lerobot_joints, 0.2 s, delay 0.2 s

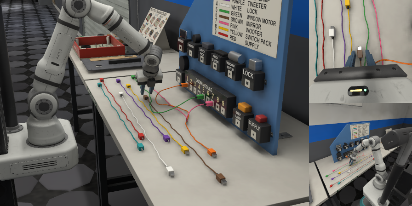R joints -1 18 115 40 54 -115, 520 121 40, 1 52 -86, 100 -1 1, 30. Torso joints 365. Base. Camera 36 -1516 604, 29 90 -34, 95 -31 -1
{"j1.pos": -0.7, "j2.pos": 18.1, "j3.pos": 114.6, "j4.pos": 40.0, "j5.pos": 53.6, "j6.pos": -115.0, "grip.pos": 27, "t1.pos": 365.3, "forward.pos": 0.0, "left.pos": 0.0, "turn_left.pos": 0.0}

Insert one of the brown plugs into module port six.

{"j1.pos": -0.9, "j2.pos": 19.5, "j3.pos": 116.2, "j4.pos": 41.5, "j5.pos": 51.2, "j6.pos": -117.3, "grip.pos": 27, "t1.pos": 365.3, "forward.pos": 0.0, "left.pos": 0.0, "turn_left.pos": 0.0}
